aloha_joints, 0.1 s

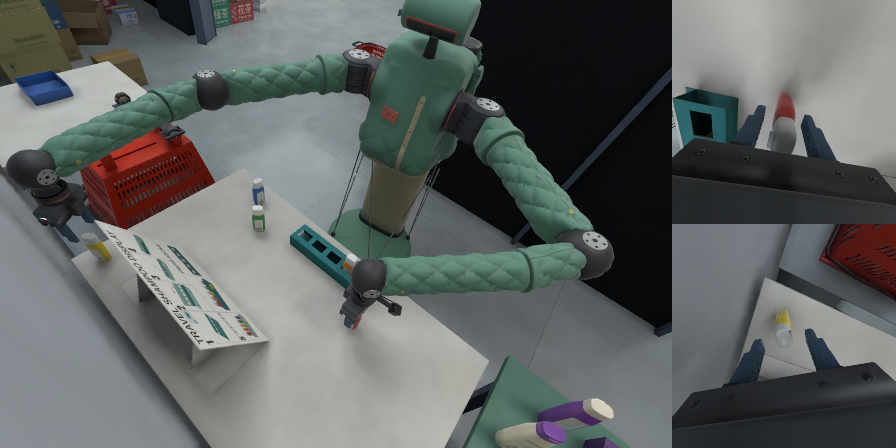R joints 90 34 -88 38 -92 91 -113, 1053 -519 140, 0 0 -100, -89 -45 0, 58. L joints 92 46 -99 101 89 -82 138, 798 216 68, 0 0 -100, 99 -14 0, 51. Torso joints 598. Base. Camera 1187 278 891, -59 -26 -76, -53 84 12
[1.603, 0.794, -1.731, 1.764, 1.558, -1.430, 2.403, 0.46, 1.571, 0.596, -1.529, 0.664, -1.604, 1.581, -1.972, 0.52, 0.598, 0.000, 0.000, 0.000]

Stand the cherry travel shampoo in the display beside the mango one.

[1.603, 0.794, -1.731, 1.764, 1.558, -1.430, 2.403, 0.44, 1.571, 0.596, -1.529, 0.663, -1.604, 1.581, -1.972, 0.52, 0.598, 0.000, 0.000, 0.000]
